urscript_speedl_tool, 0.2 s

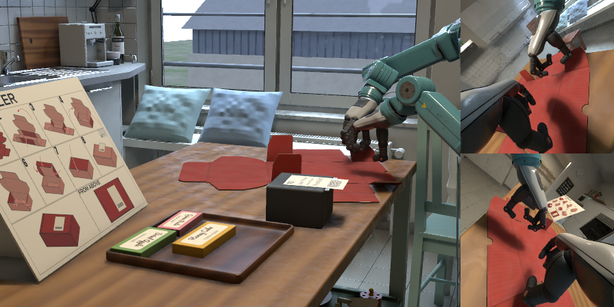R 328 358 1723, -10 99 -9, -72 -13 -68, 26, tips 16 18 106, 16 75 108, 7 43 74. L 327 358 1596, -11 99 9, 75 14 -65, 27, tips 16 -18 107, 16 -76 108, 6 -43 74. Base. Camera 1253, 0 21 98, 100 0 0

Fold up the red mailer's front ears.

speedl(in_tool([-0.062, -0.078, -0.031, -0.01, 0.09, -0.66]), a=5) # right
rq_move(185) # right
set_thumb([0.000, 0.000, 0.000]) # right
set_index([0.000, 0.000, 0.000]) # right
set_middle([0.000, 0.000, 0.000]) # right
speedl(in_tool([-0.104, 0.104, -0.034, 0.00, 0.08, 0.70]), a=5) # left
rq_move(184) # left
set_thumb([0.000, 0.000, 0.000]) # left
set_index([0.000, 0.000, 0.000]) # left
set_middle([0.000, 0.000, 0.000]) # left
set_base([0.000, 0.000, 0.00])
